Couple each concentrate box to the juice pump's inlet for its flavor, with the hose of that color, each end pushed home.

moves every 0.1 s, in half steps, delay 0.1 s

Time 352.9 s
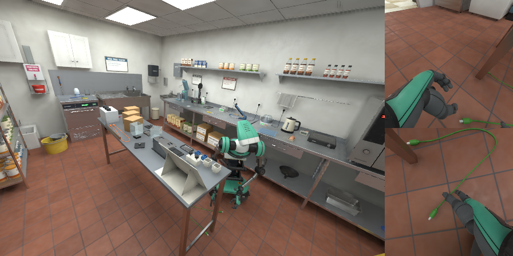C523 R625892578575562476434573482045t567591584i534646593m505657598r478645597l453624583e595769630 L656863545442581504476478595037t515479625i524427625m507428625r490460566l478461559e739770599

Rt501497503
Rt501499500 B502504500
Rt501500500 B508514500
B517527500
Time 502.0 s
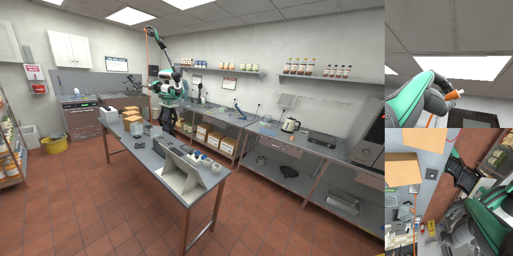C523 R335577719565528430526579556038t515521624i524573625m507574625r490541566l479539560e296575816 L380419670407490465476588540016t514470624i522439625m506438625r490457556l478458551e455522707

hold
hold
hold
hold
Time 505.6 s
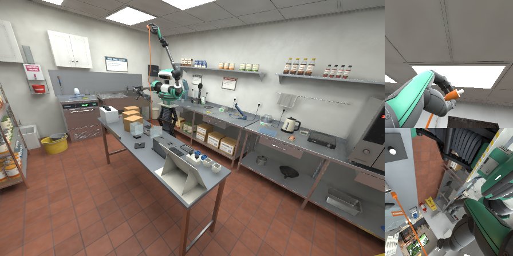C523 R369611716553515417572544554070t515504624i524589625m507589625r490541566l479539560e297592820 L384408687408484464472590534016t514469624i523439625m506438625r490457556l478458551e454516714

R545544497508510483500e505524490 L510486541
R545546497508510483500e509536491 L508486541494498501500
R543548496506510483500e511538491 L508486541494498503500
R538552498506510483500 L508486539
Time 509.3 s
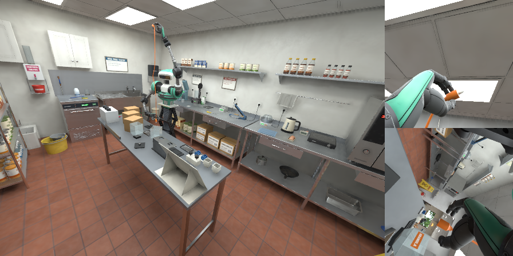C523 R395670701537512408593501537058t515510624i524583625m507583625r490540566l479539559e323633808 L389399714411474463465591522016t514469624i523439625m506438625r490457556l478458551e457511722

hold
hold
R503500492t500502500i500498500m500498500
R505502486t500505500i500495500m500495500 Lt503472489i499512497
R508502485i500495500
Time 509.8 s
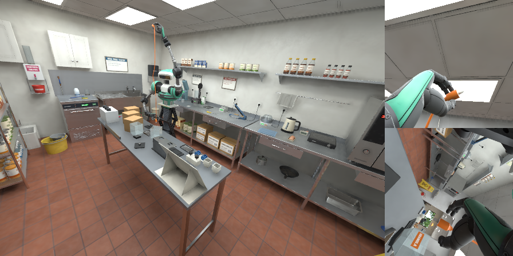C523 R395670700537512408593501537057t515511624i524583625m507583625r490540566l479539559e323633807 L389399714411474463465591522016t514469624i523439625m506438625r490457556l478458551e457511722

R505502488t500505500i500495500m500495500
R503500492t500504500i500495500m500495500
Rt500504500i500495500m500495500
Rt500504500i500495500m500495500
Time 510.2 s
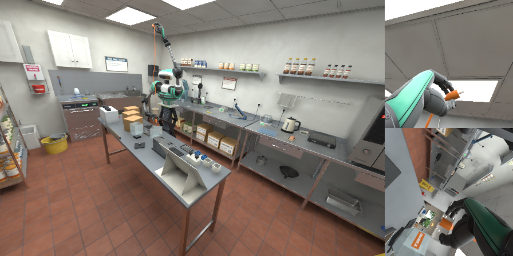C523 R396671698537512408593501537045t515516625i524576625m506576625r490540566l479539559e324634805 L389399714411474463465591522016t515469624i524439626m506438625r490457556l478458551e457511722

Rt500504500i500495500m500495500
Rt500504500i500495500m500495500
Rt500505500i500495500m500495500
Rt500505500i500495500m500495500
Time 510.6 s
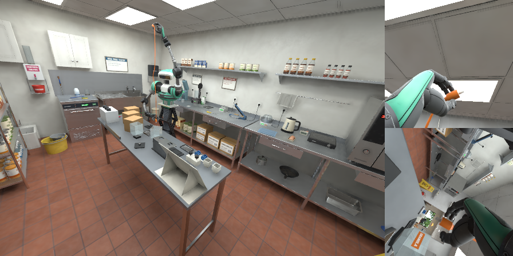C523 R396670698537512408593501537034t515521625i524570625m506570625r490540566l479539559e324634805 L389399714411474463465591522016t515469624i524439626m506438625r490457556l478458551e457511722

Rt500505500i500495500m500495500
Rt500505500i500495500m500495500
Rt500505500i500495500m500495500
Rt500505500i500495500m500495500
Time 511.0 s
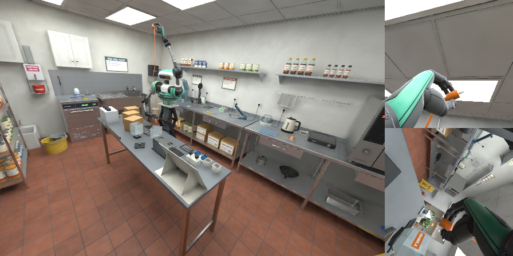C523 R396670697537512408593501537022t515527625i524564625m506564625r490540566l479539559e324634805 L389399714411474463465591522016t515469624i524439626m506438625r490457556l478458551e457511722

Rt500500499i500499500m500497500
Rt501512497i499495498m500496498r500500499
Rt502523492i498490496m499492495r500500497l500500498
Rt503530489i498486495m499488494 Lt501472489i498513495m500512495
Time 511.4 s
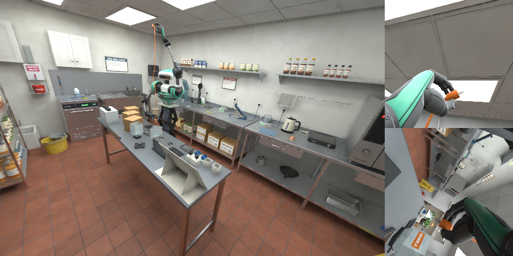C523 R396670698537512408593501537019t515528624i524561626m507561626r490540566l479539559e324634805 L389399714411474463465591522016t515469624i524439626m506438625r490457556l478458551e457511722

Rr500500497l501500497
Rm499487494r500500497
Ri497486495r500500497l501500498
R500498500r500500497l500500498
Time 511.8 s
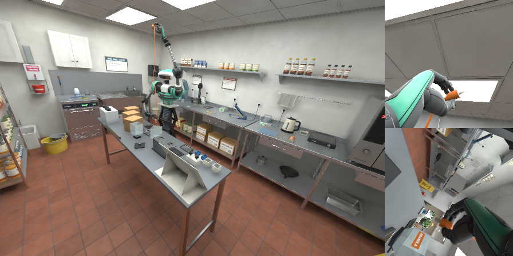C523 R396670698537512408593501537016t515530624i524561625m506561625r490540562l479539556e324634805 L389399714411474463465591522016t515470624i524439625m507438625r490457556l478458551e457511722

R500486500500496504500 L500504498500500498500
R500468500499492510500r500500497l500500498 L502508496502500496500
R498442498496484516500 L503514492505500494500
R496426498496478522500 L503520490505500492500
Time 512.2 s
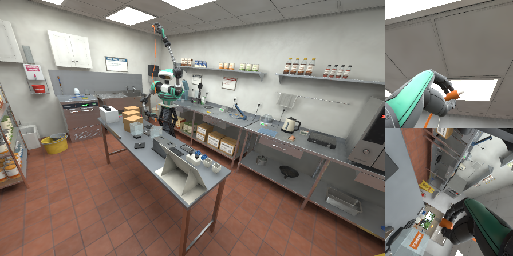C523 R396668698539513409592504539016t515530624i523561625m506561625r491540559l479539554e322631803 L389400714411476463466591523016t515469624i524439625m507438625r490457556l478458551e457512722

R496414498497474526500r499501498l500501499 L503526488507500491500
R494414495497474528500 L505530486509498491500
R493416493497472528500 L506534485509498489500
R489422493495472528500r500502499l500501499 L506538483511498487500
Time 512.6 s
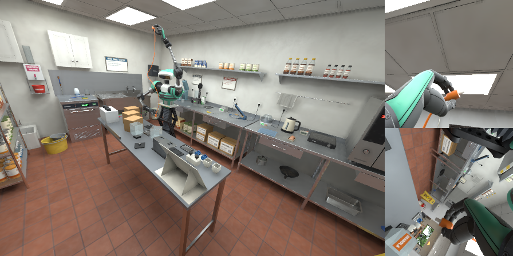C523 R396652697551518416582520553016t515530624i523561625m506561625r490541557l479540552e312616795 L390405711410482461470592527016t515469624i524439625m507438625r490457556l478458551e461513719

R485428490495472528500e483422454 L506540481512500485500
R481434488497472528500 L506542483512500485500
R477438486497472528500 L506542483512498485500
R476444483495474528500 L508540481512498485500
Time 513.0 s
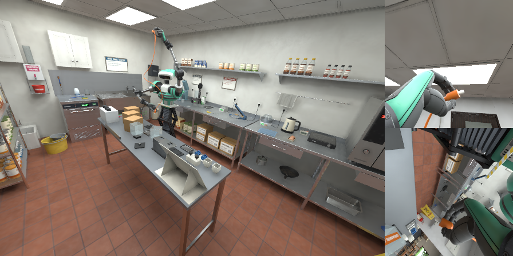C523 R393637696562527426564537567016t515530624i523561625m506561625r490542556l478541551e307600786 L391414708409494460479592534016t514469624i524439625m507438625r490457556l478458551e465516715

R476446483495474528500 L506540483512498485500t503472489
R474448483497474528500 L506542483511498487500
R472450481497472528500 L504542482512498485500
R470454481495472528500 L504542480514500485500
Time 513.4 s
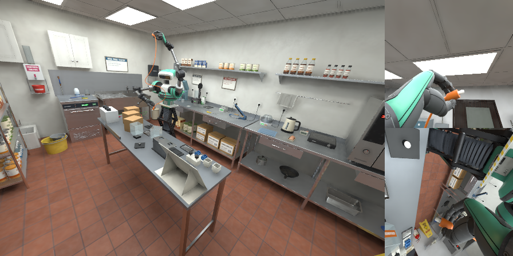C523 R388627693568538438542550576016t515530624i523561625m506561625r490542556l478541551e309589778 L392423704409506458487590541016t515469624i524439625m507438625r490457556l478458551e469518713

R468456479495472528500 L506540481514500485500
R468460479495474528500 L506540483512498485500
R468462479497474530500t502527489r500501500 L506540483512498485500
R466462480497474530500 L506542483511498487500
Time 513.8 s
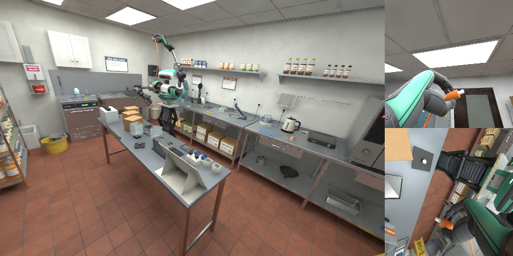C523 R382618689571550450515558580016t515530624i523561625m506561625r490542556l478541551e314579770 L393432700411519459495587549016t515469624i524439625m507438625r490457556l478458551e472520711

R462462482495474528500 L506542481511498487500
R461462486495474528500 L506542481512498485500
R459462490495474528500 L504540480512500485500
R455462491495474530500 L504540482514500485500
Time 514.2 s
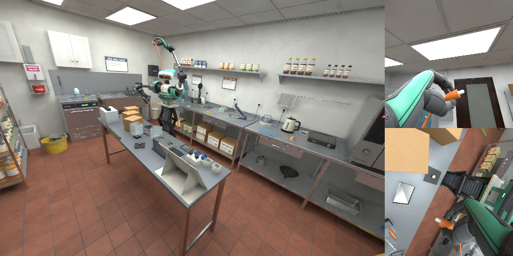C523 R374611686568563462488561578016t515530624i523561625m506561625r490543556l478541551e320570764 L394442695414530459502583556016t515469624i524439625m507438625r490457556l478458551e474522709

R448464495495474530500 L504540482514498485500
R446464500497472528500 L504542482512498485500t504472489
R439466510497472528500 L504542480512498485500
R434466517497474528500 L504542480511498487500
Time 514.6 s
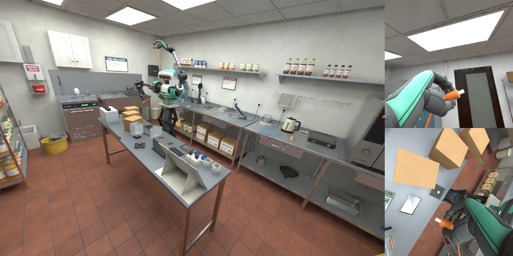C523 R363604685561574472461558572016t515530624i523561625m506561625r490543556l478541551e325562762 L395451692418542462510577564016t515469624i524439625m507438625r490457556l478458551e476524707

R421468528495474528500e481460530 L504540482511498487500
R411468539495474528500e473450545 L504540482512498485500
R406470551495476526500e468444559 L504540482512500485500
R406474555498478524500e467452563 L502542482512500485500
